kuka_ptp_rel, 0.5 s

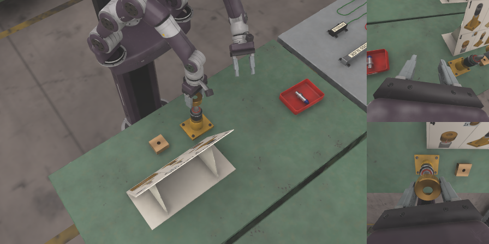R joints -19 31 5 103 -1 41 -167, 444 -57 208, 0 -1 -100, 11 -99 1, 58. L joints 16 -1 55 101 109 38 31, 488 182 219, 65 -41 -64, -53 -85 0, 56. Torso joints 808. Base. Camera 1102 -610 1379, -44 32 -84, 65 76 -5

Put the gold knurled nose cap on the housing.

R: PTP_REL {A1 -0.50, A2 1.29, A3 0.67, A4 -0.51, A5 -0.01, A6 -1.46, A7 0.50}
R: GRIP(47.8)
L: PTP_REL {A1 0.05, A2 0.00, A3 0.00, A4 0.01, A5 -0.04, A6 0.04, A7 -0.01}
